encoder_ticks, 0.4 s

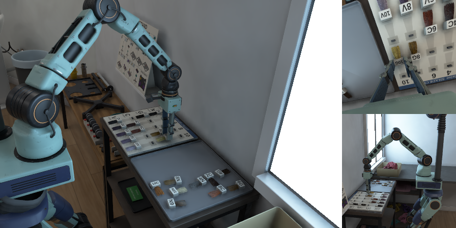R joints -27 45 -21 97 22 42 -4, 538 104 49, 0 0 -100, 3 100 0, 31. Torso joints 360. Base. Camera -31 -864 760, 45 75 -48, 87 -49 5
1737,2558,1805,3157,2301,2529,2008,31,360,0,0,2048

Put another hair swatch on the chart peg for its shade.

1743,2572,1812,3155,2306,2515,2005,0,360,0,0,2048
